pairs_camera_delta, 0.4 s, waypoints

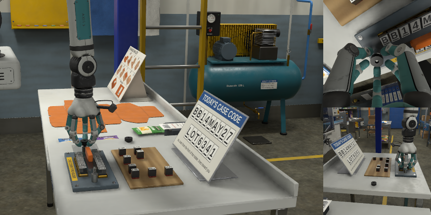R -254 109 1606, -2 97 25, -91 8 -40, 37, tips 0 -26 146, 25 -9 146, 15 22 146, -16 21 147, -25 -8 147. Base. Camera 563, 2 -97 -25

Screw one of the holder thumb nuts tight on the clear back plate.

position x=+0 y=+0 z=+0 rotation rx=-0.2 ry=+1.2 rz=+0.4 grip=-10 thumb thumb_x=+0 thumb_y=+5 thumb_z=+0 index index_x=-4 index_y=+2 index_z=+0 middle middle_x=-3 middle_y=-4 middle_z=+0 ring ring_x=+3 ring_y=-4 ring_z=+0 little little_x=+5 little_y=+2 little_z=+0 | base forward=+0 left=+0 turn_left=+0.0
